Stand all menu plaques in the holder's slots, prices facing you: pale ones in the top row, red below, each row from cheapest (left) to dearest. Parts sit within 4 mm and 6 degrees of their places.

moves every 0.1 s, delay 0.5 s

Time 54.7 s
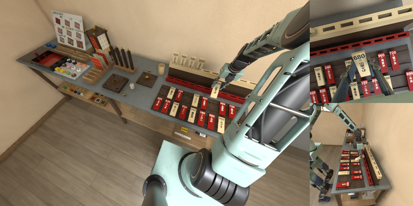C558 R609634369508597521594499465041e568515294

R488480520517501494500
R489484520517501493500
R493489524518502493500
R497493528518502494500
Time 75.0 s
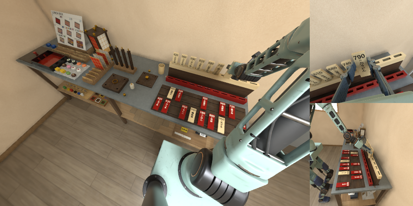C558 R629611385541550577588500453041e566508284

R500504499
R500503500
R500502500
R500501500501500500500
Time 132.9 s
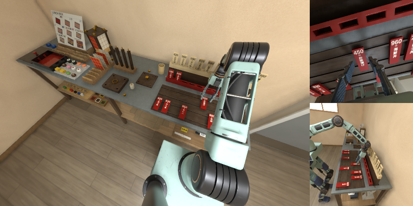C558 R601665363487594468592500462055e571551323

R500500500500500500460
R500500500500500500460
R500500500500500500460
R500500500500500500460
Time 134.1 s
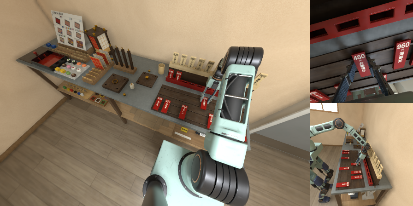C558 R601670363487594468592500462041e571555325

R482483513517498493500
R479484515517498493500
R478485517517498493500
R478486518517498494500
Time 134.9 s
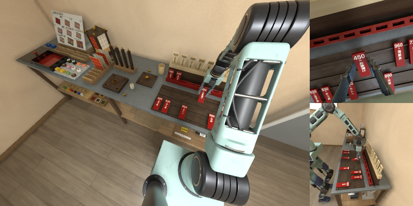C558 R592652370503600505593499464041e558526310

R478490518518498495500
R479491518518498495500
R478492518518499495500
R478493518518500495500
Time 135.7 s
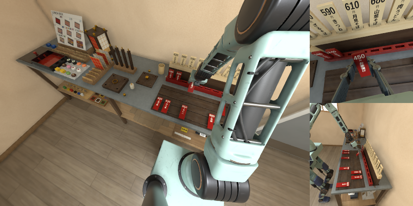C558 R573642385518581555595499470041e547514298

R500500523518504494500
R505504523517504494500
R508508521514504495500
R506508513508503497500
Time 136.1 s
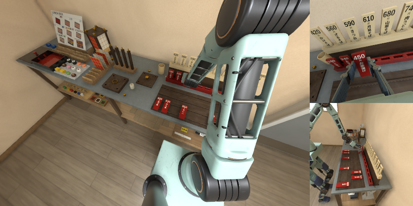C558 R564640394526562574595499468041e542517303

R502507504
R500505500
R500504500
R500503500
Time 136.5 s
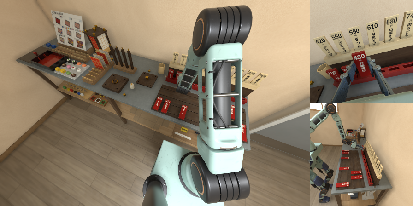C558 R566642405536537586592500461041e535533317

R500502500
hold
R500501500
hold
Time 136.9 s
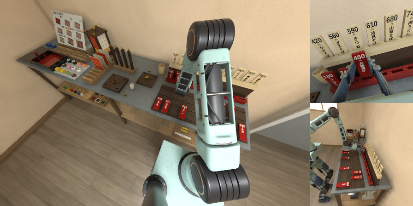C558 R566644406538535586592500460041e535536320

hold
R499502498
R499503496501501500500
R499505497
R500506499
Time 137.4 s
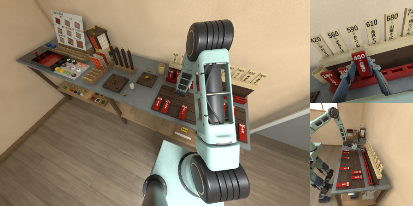C558 R566645406537535586592500460041e535537320

R500511500
R500516500
R500519500
R500518500
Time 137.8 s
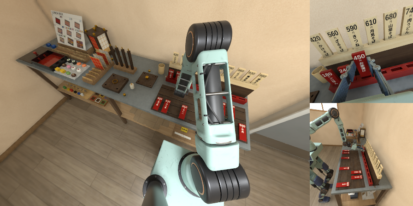C558 R566646405538534586591500459041e535538321

R500511500
R500504500
hold
hold
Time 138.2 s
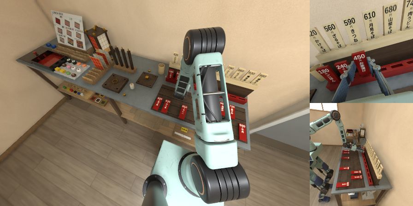C558 R566652405538534586591500459041e534544324

hold
R500501500499500500514
hold
R500500500500500500500
hold
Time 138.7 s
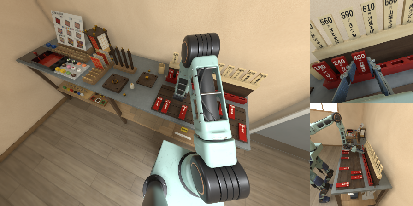C558 R566655406538534586591500459041e534546326

hold
hold
hold
R495498489496499502500
R491496478491497504500
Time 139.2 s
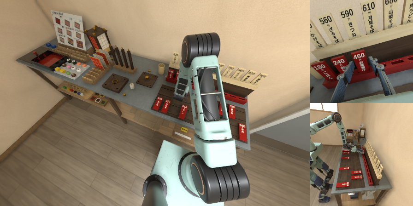C558 R566655405538534586591500459055e534546326

R490493476487495505500
R489493479485493505500
R487494481485491505500
R484494481485490504500
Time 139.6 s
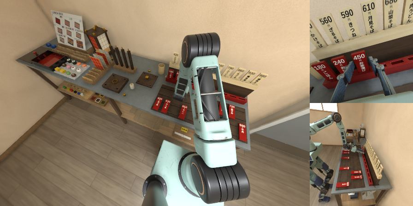C558 R566655405538534586591500459055e534546326

R482494483485490504500
R480495486485490503500
R479496486485490502500
R477496485484490502500
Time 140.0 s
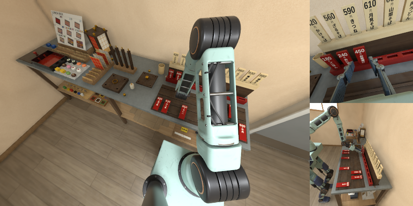C558 R561653395527554580595500468055e538529315

R476497484484491502500
R474499483483493502500
R472503481482495501500
R470505481482498501500
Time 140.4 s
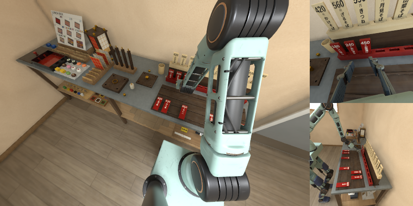C558 R554651389514570570598499481055e541521307

R470506481482501501500
R472507481482503500500
R472507481483505500500
R473507481483507501500
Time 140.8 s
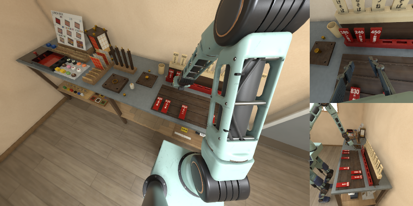C558 R543650381504585552600499494055e538515300

R475507483484508502500
R476508486484509503500
R478508488484510504500
R479508490485510504500
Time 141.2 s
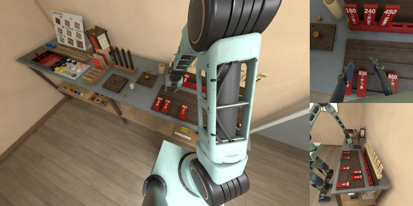C558 R528652372503597525600499493055e522517300

R484507493485509504500
R488507495485509505500
R493508498485508506500
R496508499486507506500
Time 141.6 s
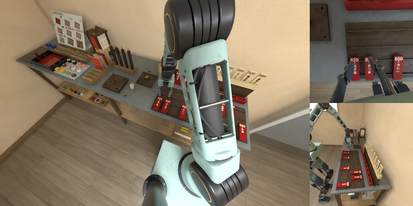C558 R517655365501600500598499480055e516524305

R498505500491504504500
hold
R500500500
hold
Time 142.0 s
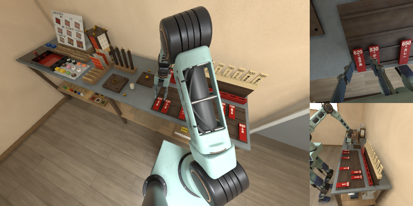C558 R511659362493597478594499467055e517534314

hold
hold
hold
R499510501
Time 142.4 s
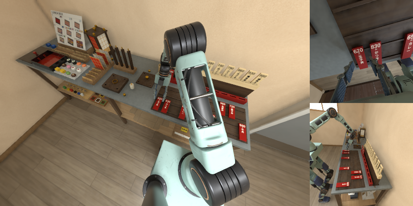C558 R510660363487594468593500463055e520538318

R499521502500501500500
R500526501
R500522500
R500513500
hold
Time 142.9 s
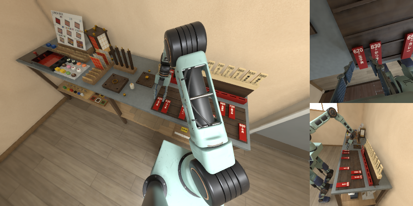C558 R510660362487594468593500463055e520538318

hold
R500500500
R500500500500500500460
R500500500500500500460
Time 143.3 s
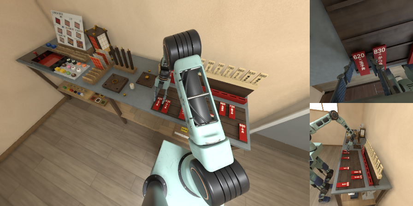C558 R510670363487594468592500462055e519544322

R500500500500500500460
R500500500500500500460
R500500500500500500490
R500500500500500500490
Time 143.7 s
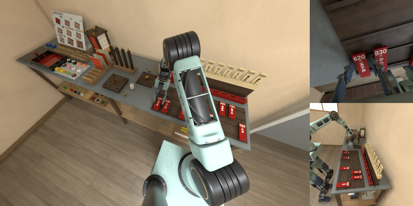C558 R510671363487594468592500462053e519545322

R500497500501500500490
R501484501502500499500
R503471502504499498500
R508470503509498496500e493468477
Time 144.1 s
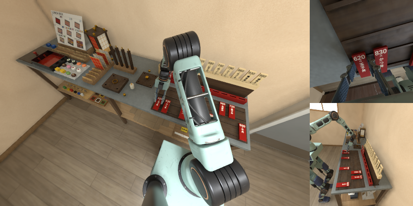C558 R510671363487594468592500462041e519545322

R514476505515498494500
R521481508517498493500
R528483510517497493500
R533484513517497493500
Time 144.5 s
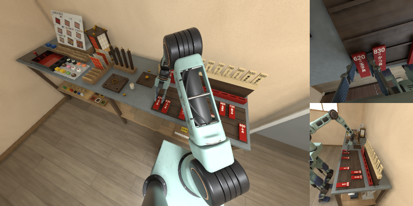C558 R510666363488595470592500462041e519542320

R536485515517497493500
R537486516517497494500
R538487517517497494500
R538487517518498494500
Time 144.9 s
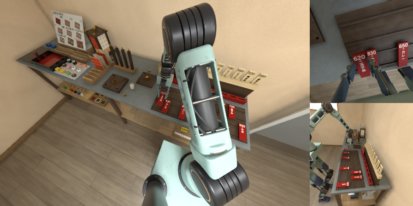C558 R518656366497600492594500465041e517528310

R538488517518499494500
R538488517518500494500
R538489517518501494500
R537491517518501494500
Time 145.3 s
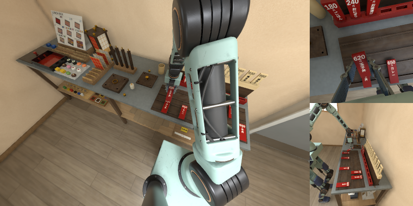C558 R534650372506598518595500469041e520519301

R537492516518502495500
R536493513517503495500
R534494511517503494500
R531495513518503494500
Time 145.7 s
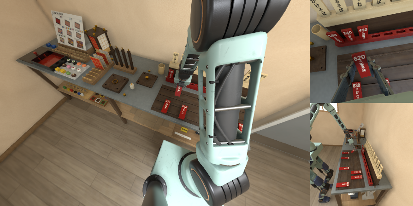C558 R553644381515587547595499470041e528514297

R528497516518503494500
R522499517518503494500
R516500518517503493500
R513504521516503493500
